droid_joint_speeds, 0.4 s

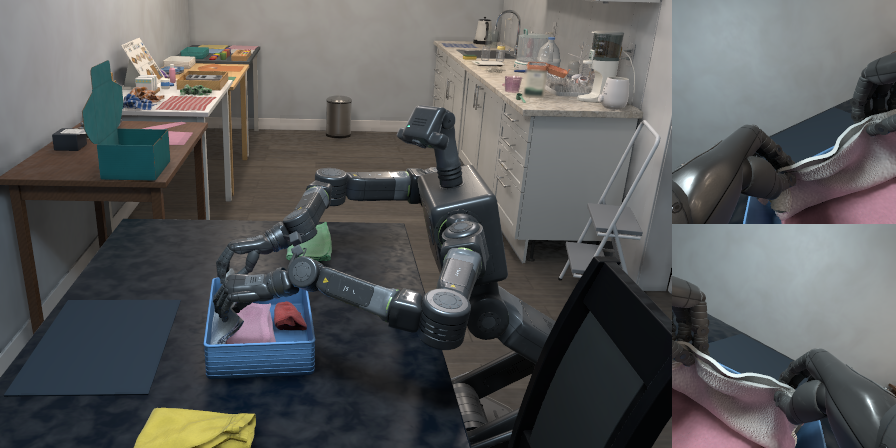R joints 107 -7 -92 71 29 -63 94, 656 213 886, 43 30 -85, 88 7 46, 1, tips 18 43 122, 21 61 126, 4 58 126, -13 53 121, -28 54 110. L joints 87 74 -68 104 54 -36 51, 643 361 887, 47 -22 -86, -88 -8 -46, 3, tips 16 -34 126, 24 -51 126, 4 -53 126, -12 -46 121, -28 -49 109. Torso joints 132. Base. Camera 440 1698 1632, -3 -93 -37, -100 2 2

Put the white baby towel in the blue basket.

[-0.09, 0.07, -0.01, 0.34, -0.16, -0.24, 0.16, 1.00, 0.000, 0.000, 0.000, 0.000, 0.000, 0.000, 0.000, 0.000, 0.000, 0.000, 0.000, 0.000, 0.000, 0.000, 0.000, -0.18, 0.23, 0.01, 0.30, -0.25, 0.10, 0.29, 1.00, 0.000, 0.000, 0.000, 0.000, 0.000, 0.000, 0.000, 0.000, 0.000, 0.000, 0.000, 0.000, 0.000, 0.000, 0.000, 0.000, 0.000, 0.000, 0.000]
